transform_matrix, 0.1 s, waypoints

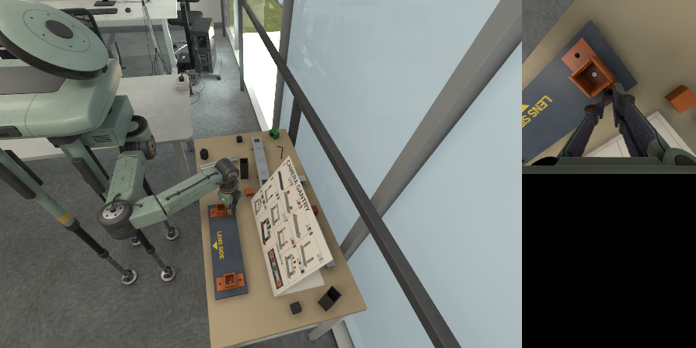R 574 -209 39, 0 1 -100, 59 81 0, 12. Base. Camera 587 -794 939, 12 64 -76, 99 -14 4
matrix: -0.807 0.591 0.000 0.574 0.591 0.807 0.005 -0.209 0.003 0.004 -1.000 0.039; gripper: 0.012
base: 0.000 0.000 0.000

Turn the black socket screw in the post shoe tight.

matrix: -0.985 0.173 0.000 0.576 0.173 0.985 -0.006 -0.206 -0.002 -0.006 -1.000 0.039
